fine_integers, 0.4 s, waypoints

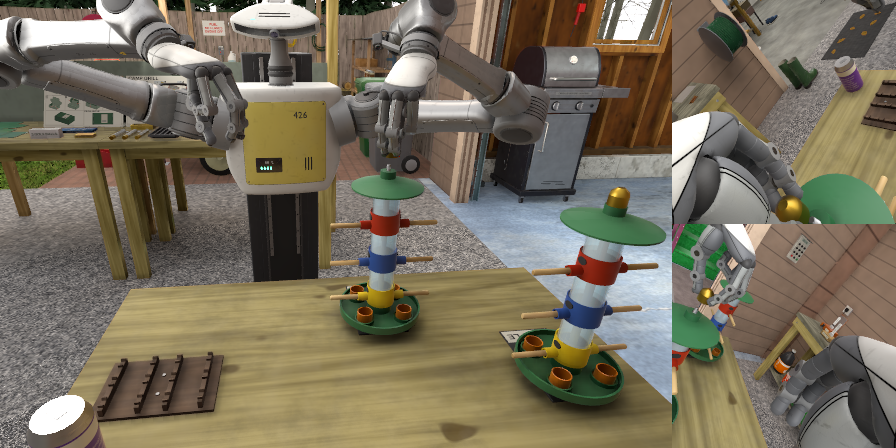R 525 -128 382, 19 19 -96, 67 69 26, 38, tips 14 24 134, 26 78 135, 7 78 136, -11 43 71. L 540 149 357, 1 1 -100, -83 56 0, 15, tips 16 -35 134, 27 -66 136, 7 -66 134, -11 -46 60. Base. Camera 1180 -81 513, -89 18 -41, 20 98 1
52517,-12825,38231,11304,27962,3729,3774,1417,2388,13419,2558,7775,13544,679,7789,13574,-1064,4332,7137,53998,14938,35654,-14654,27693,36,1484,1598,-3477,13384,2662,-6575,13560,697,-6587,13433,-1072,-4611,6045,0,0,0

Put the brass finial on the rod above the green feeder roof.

52539,-12813,38224,11304,27962,3724,3802,1431,2384,13421,2528,7757,13515,679,7819,13583,-1062,4332,7147,53635,14391,34532,-14660,27730,-11,23,1695,-5455,12681,2314,-5323,13059,602,-5861,13103,-1069,-4534,6095,-15,-3,0
